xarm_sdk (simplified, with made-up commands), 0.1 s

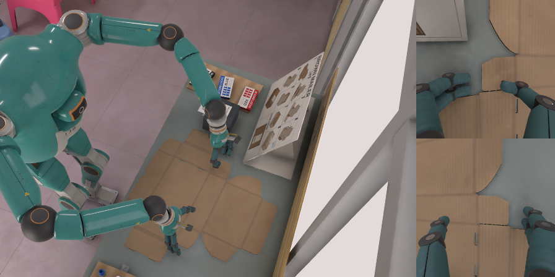R 642 -198 42, 32 19 -93, -1 -98 -20, 126, tips 0 -75 146, 12 74 147, -12 74 147. L 669 121 14, 28 -23 -93, -13 -97 20, 46, tips 0 32 129, 12 -31 131, -12 -31 131. Base. Camera 813 -632 1358, -14 52 -84, 93 36 6
right.set_servo_cartesian([642.3, -198.0, 41.8, -167.9, -18.4, -4.6])
right.set_gripper_position(850)
right.move_thumb(0.0, -74.9, 145.6)
right.move_index(11.5, 73.7, 146.7)
right.move_middle(-11.5, 73.7, 146.7)
left.set_servo_cartesian([669.1, 120.5, 13.9, 168.2, -17.7, -4.2])
left.set_gripper_position(309)
left.move_thumb(0.0, 32.0, 129.4)
left.move_index(11.5, -30.9, 130.6)
left.move_middle(-11.5, -30.9, 130.6)
base.move(0.0, 0.0, 0.0)

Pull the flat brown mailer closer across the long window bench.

right.set_servo_cartesian([642.2, -196.6, 38.8, -167.9, -18.4, -4.6])
right.move_index(11.5, 73.6, 146.8)
right.move_middle(-11.5, 73.6, 146.8)
left.set_servo_cartesian([669.1, 120.5, 10.9, 168.2, -17.8, -4.2])
left.set_gripper_position(310)
left.move_thumb(0.0, 31.8, 130.0)
left.move_index(11.5, -31.4, 131.0)
left.move_middle(-11.5, -31.4, 131.0)
